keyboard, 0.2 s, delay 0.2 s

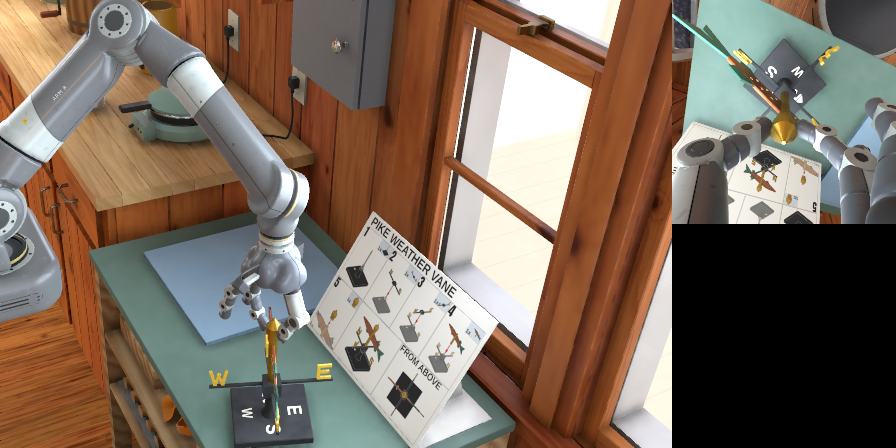R -46 995 1213, 0 100 -1, -77 1 64, 23, tips 0 -24 176, 30 94 176, 0 22 178, -30 95 176. Base. Camera 1979, 4 54 84, 100 -7 0

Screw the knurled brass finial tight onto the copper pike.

> z3 thumb 0 -10 2 middle 0 14 4
